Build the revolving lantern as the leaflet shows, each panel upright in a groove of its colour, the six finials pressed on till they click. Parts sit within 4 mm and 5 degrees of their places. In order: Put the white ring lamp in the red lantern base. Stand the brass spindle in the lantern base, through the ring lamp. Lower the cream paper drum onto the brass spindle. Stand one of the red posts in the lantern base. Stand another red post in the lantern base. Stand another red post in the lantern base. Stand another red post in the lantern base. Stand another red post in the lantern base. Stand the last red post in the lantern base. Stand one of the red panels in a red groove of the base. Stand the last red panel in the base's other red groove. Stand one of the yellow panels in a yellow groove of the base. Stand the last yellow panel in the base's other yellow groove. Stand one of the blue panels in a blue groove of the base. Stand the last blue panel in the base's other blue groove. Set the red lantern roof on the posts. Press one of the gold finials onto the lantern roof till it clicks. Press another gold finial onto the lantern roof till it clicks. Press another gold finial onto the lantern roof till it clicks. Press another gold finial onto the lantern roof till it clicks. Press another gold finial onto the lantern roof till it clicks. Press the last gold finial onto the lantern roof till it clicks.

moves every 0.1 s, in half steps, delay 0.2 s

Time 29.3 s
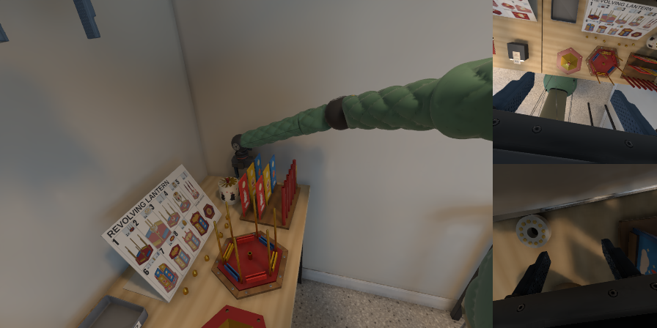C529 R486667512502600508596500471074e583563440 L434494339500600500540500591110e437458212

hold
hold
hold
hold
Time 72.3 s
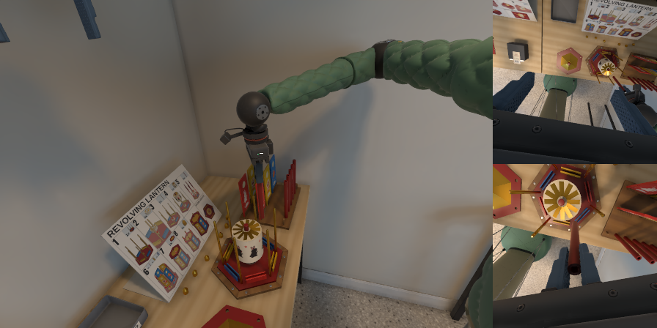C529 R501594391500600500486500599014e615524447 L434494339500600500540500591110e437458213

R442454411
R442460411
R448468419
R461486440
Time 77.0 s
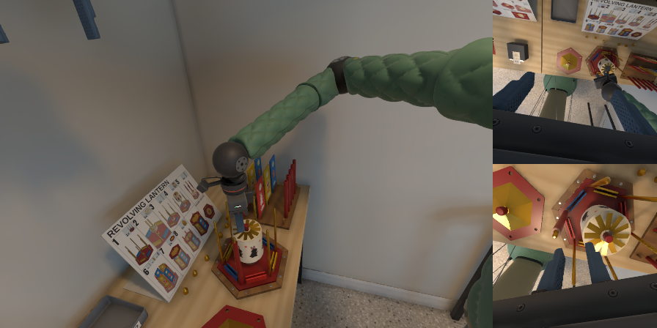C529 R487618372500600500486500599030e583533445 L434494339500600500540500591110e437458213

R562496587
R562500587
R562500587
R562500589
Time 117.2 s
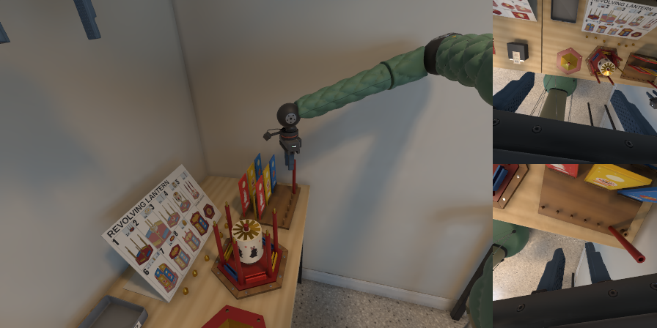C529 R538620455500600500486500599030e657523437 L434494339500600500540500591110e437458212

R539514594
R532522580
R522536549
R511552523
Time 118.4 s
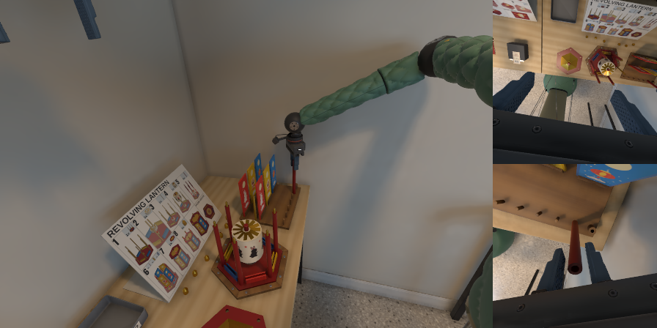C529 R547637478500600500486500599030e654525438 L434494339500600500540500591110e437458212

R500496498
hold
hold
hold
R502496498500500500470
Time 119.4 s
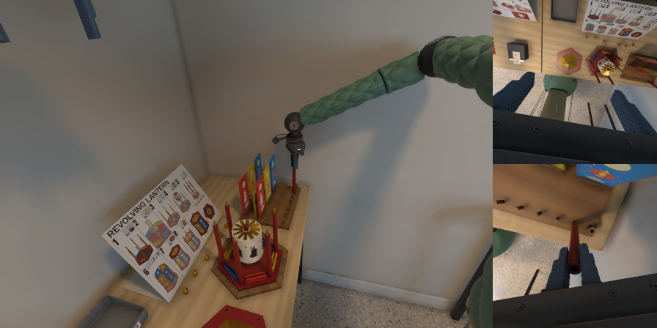C529 R547637478500600500486500599014e654525438 L434494339500600500540500591110e437458212

R500486496
R500462496
R500442496
R498436492
R487442477
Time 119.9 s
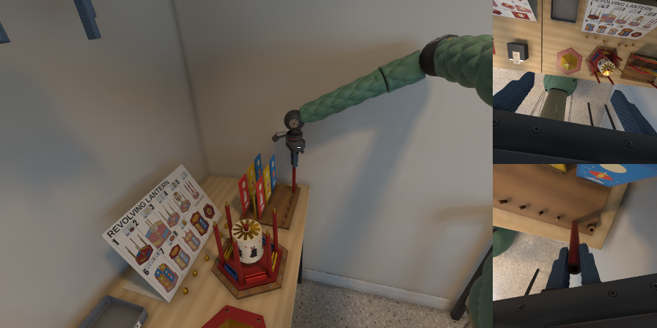C529 R547631478500600500486500599014e656524437 L434494339500600500540500591110e437458212

R470444456
R457448438
R448444423
R446442419
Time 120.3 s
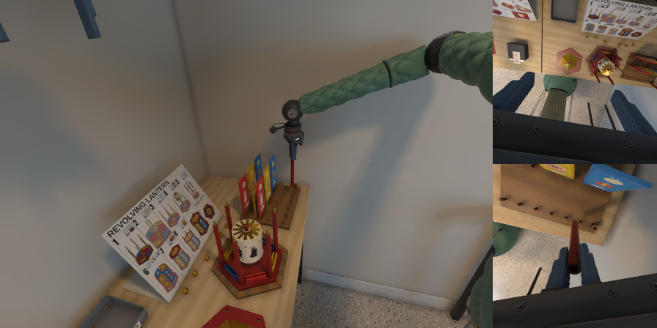C529 R541620471500600500486500599014e657523437 L434494339500600500540500592110e437458212

R444440419
R444440417
R444440417
R446442419
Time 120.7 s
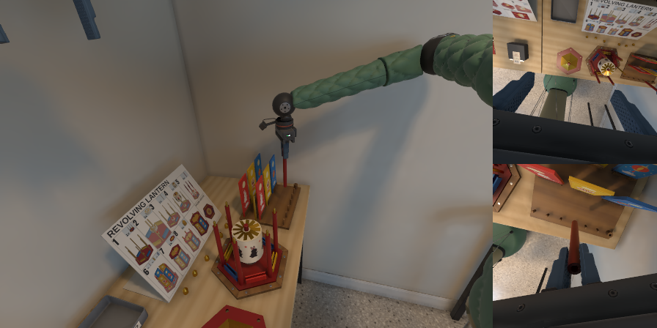C529 R530609455500600500486500599014e652524439 L434494339500600500540500591110e437458212

R444444419
R444444419
R444444417
R444444417e429512520
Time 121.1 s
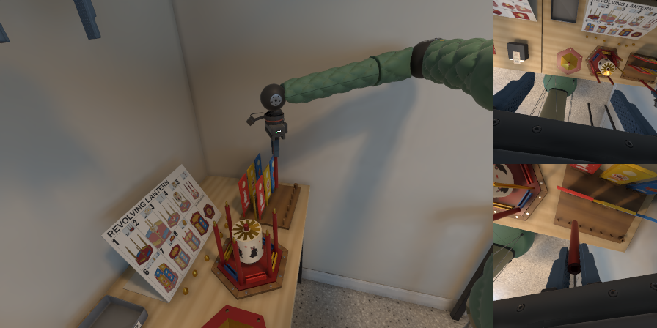C529 R518598438500600500486500599014e644527442 L434494339500600500540500591110e437458212

R444444417
R442444415
R442452415
R450462423
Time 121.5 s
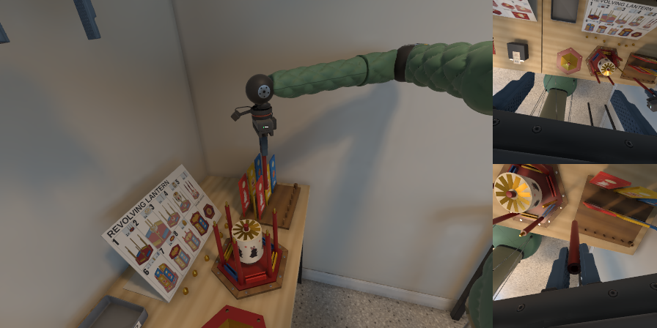C529 R506587422500600500486500599014e630529445 L434494339500600500540500591110e437458212

R461478442
R474490461500500502500
R491496480
R500496492
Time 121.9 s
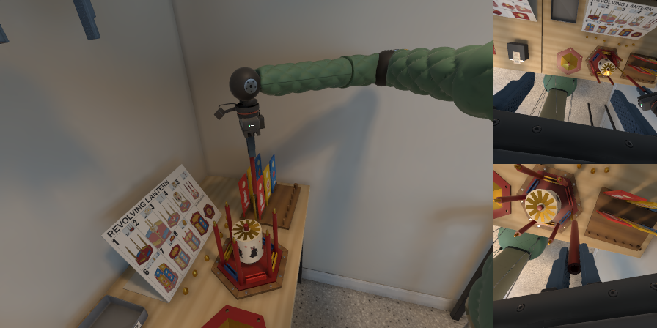C529 R497582410500600500486500599014e618531447 L434494339500600500540500591110e437458213

hold
hold
R500508496
R498520496
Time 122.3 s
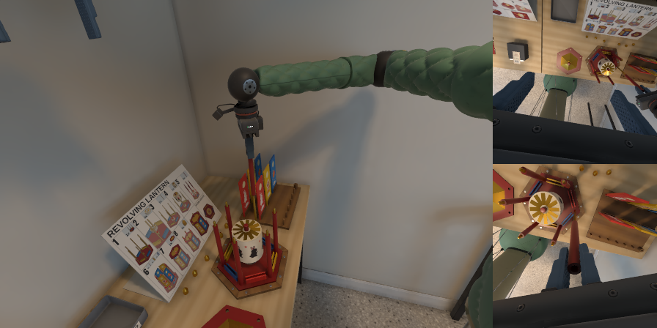C529 R497582409500600500486500599014e618531447 L434494339500600500540500591110e437458213

R498530498
R500538498
R502564498
R502586498
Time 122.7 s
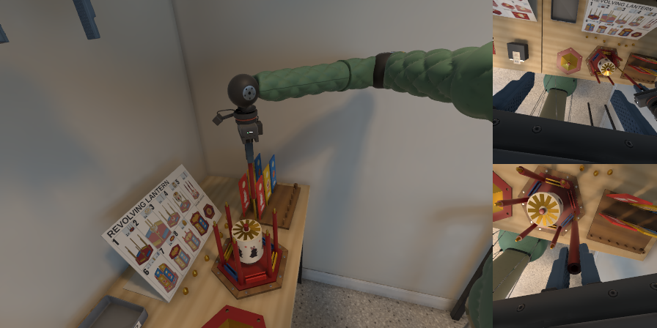C529 R497589409500600500486500599014e618533446 L434494339500600500540500592110e437458212

R502604498e484526499
R502608496
R500608496
R500608496
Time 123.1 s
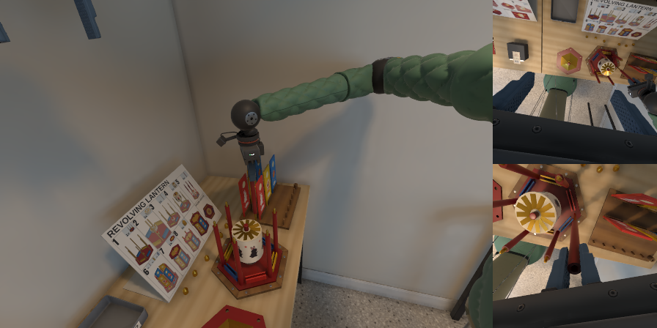C529 R497607409500600500486500599014e617536446 L434494339500600500540500591110e437458213

R500600498
R502590498
R502566498
R502542496
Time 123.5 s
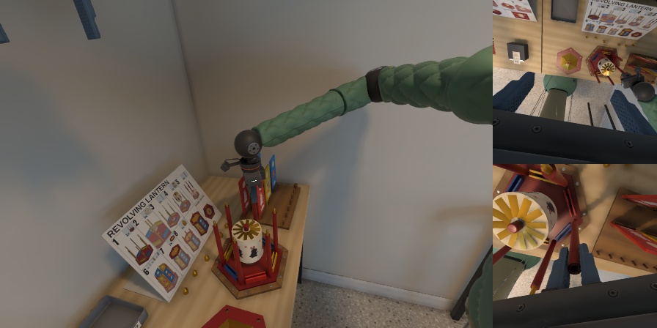C529 R497631409500600500486500599014e614545445 L434494339500600500540500591110e437458212

R502516496
R502502496
hold
hold
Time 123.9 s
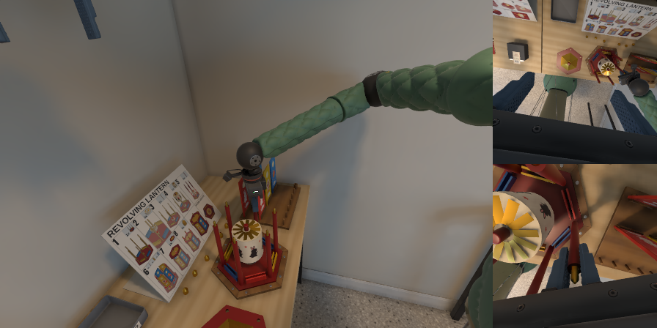C529 R497637409500600500486500599014e614547445 L434494339500600500540500591110e437458212

R500496498
hold
hold
hold
R502496496500500500516
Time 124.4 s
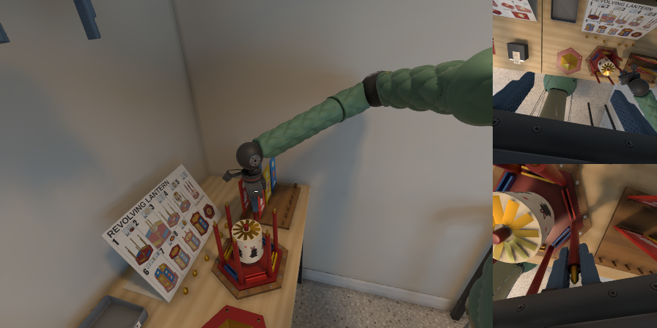C529 R497637409500600500486500599014e613547445 L434494339500600500540500591110e437458213

hold
hold
hold
hold
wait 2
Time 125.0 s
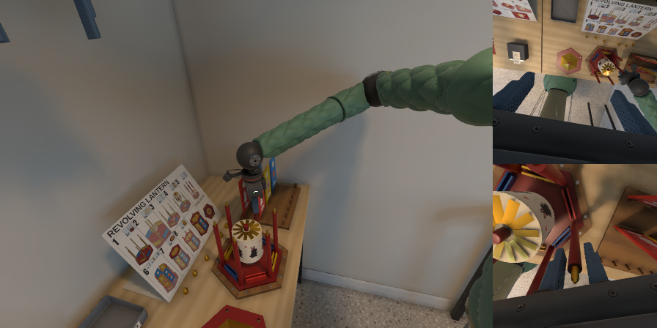C529 R497637409500600500486500599030e613547445 L434494339500600500540500591110e437458212

R500476498
R500450498
R500424498
R502414496
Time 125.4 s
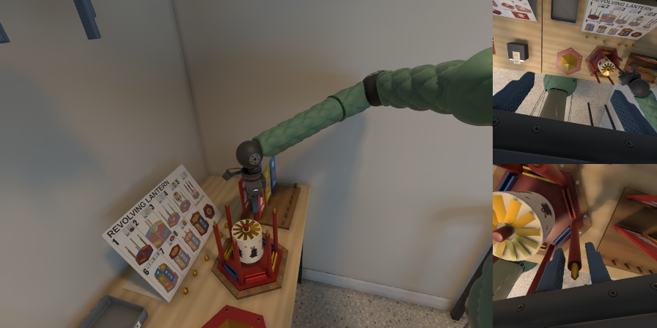C529 R497634409500600500486500599030e614546445 L434494339500600500540500591110e437458213

R502428496500498500500
R502456498500494500500
R502482502500490500500
R502492506502488500500
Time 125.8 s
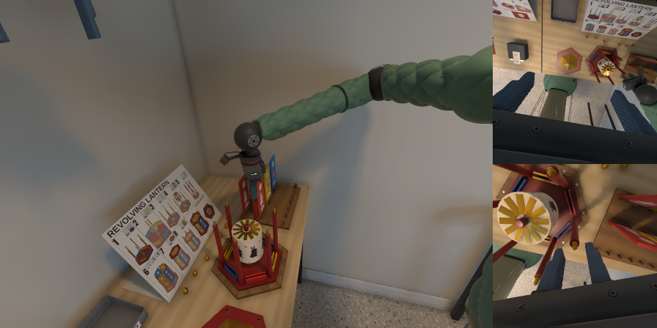C529 R497620409500600500485500599030e616542446 L434494339500600500540500591110e437458212

R503496514502482500500
R507494520500476500500
R510494531500470500500
R512494539500466500500
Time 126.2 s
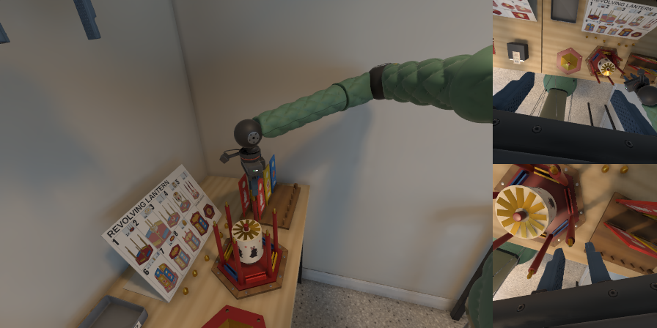C529 R497618413500600500472500596030e618541446 L434495339500600500540500591110e437458213

R512496547500462500500
R511496551500460500500
R513500551500460500500
R513502553502462500500e504494500
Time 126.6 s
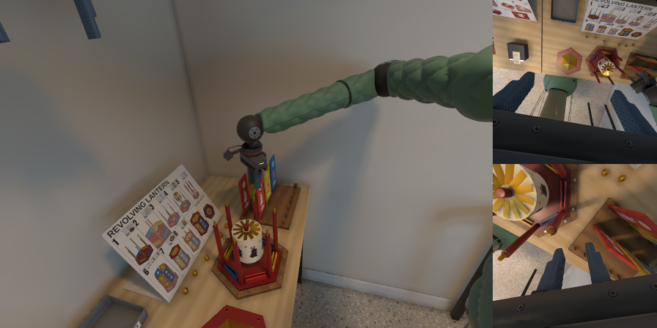C529 R500618422500600500448500585030e622539445 L434494339500600500540500591110e437458212

R513504551502462500500e502494500
R512506549500462500500e502500500
R512510547500462500500e498504500
R512516545502462500500e496506500
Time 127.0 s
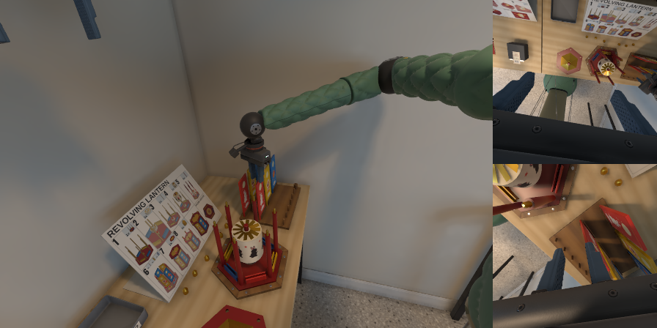C529 R502620433500600500426500567030e626537445 L434494339500600500540500591110e437458212

R510520539502466500500e490504501
R510524531500470500500e488508501
R507532520500474500500
R505544514500478500500
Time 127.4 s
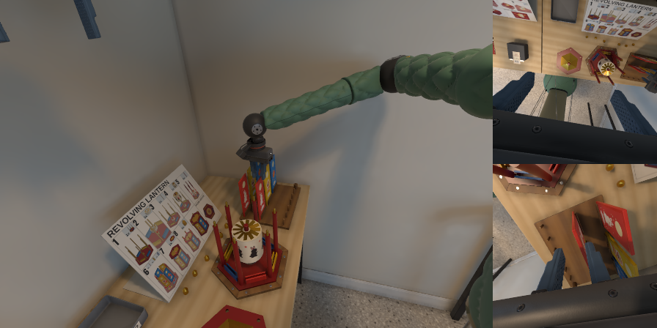C529 R504624442500600500412500547030e627536445 L434495339500600500540500592110e437458212

R502552506502486500500
R502550500
R500532496
R502514496
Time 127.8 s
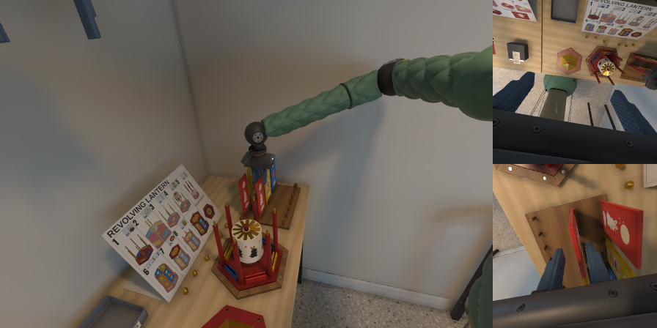C529 R504635444500600500407500537030e625539445 L434494339500600500540500591110e437458212

hold
hold
R502494498500500500470
R500496498
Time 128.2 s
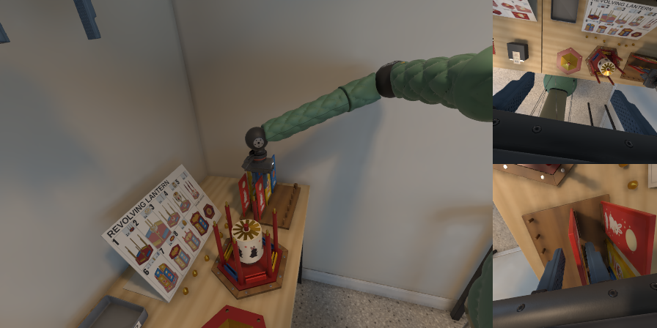C529 R504637444500600500407500537030e625540445 L434494339500600500540500591110e437458212

R500496498
hold
hold
hold
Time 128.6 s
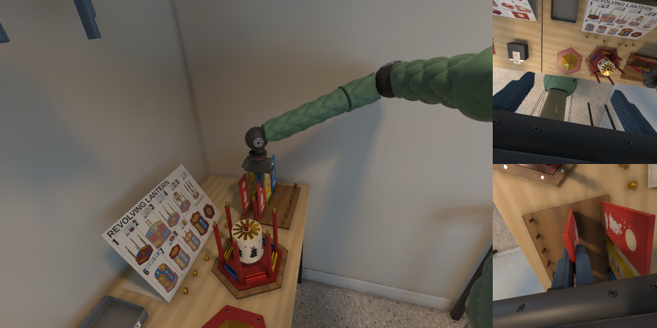C529 R504637444500600500407500537005e625540445 L434494339500600500540500591110e437458212

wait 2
R500468496
R500436496
R502402496500502500500
R502388492500506500500
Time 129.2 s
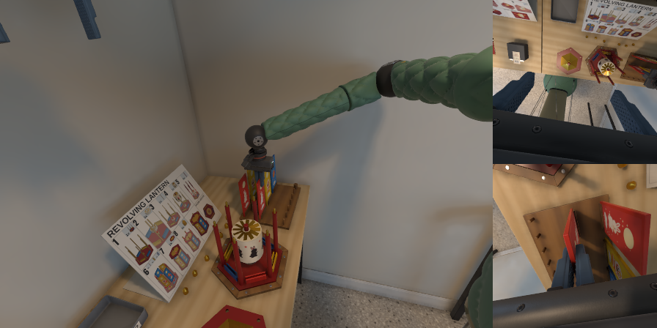C529 R504631444500600500407500537005e626538445 L434494339500600500540500591110e437458212

R501380486500510500500
R497378476500512500500
R496386464500516500500e490480503
R494388452500518500500
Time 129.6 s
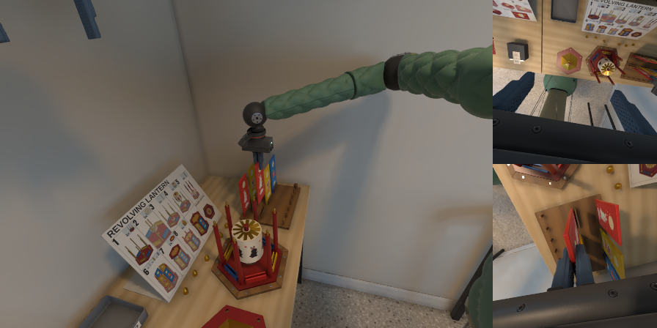C529 R504608442500600500410500543005e630533445 L434494339500600500540500592110e437458212

R493396436500520500500
R494406424498524500500
R492420412498528500500
R489428403500530500500
